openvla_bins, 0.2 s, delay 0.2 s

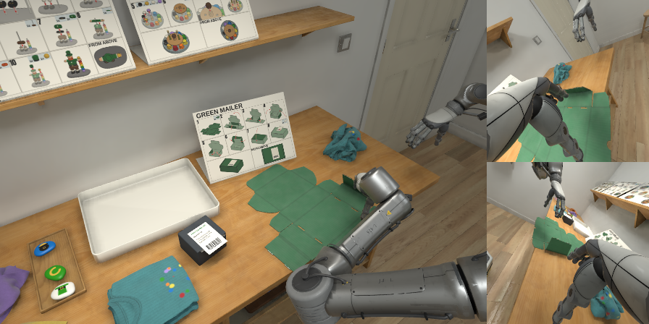R 705 -69 1316, -14 80 58, -96 4 -29, 104, tips 9 -11 133, 25 112 135, 7 113 135, -11 113 131. L 394 129 1104, 3 71 71, -20 70 -69, 104, tips 9 10 133, 25 -113 135, 7 -113 135, -11 -113 131. Base. Camera 1780, -2 -78 -62

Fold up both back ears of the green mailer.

76 134 122 127 131 130 255 128 128 128 128 128 128 128 128 128 128 128 128 80 138 111 129 132 130 255 128 128 128 128 128 128 128 128 128 128 128 128 128 128 128
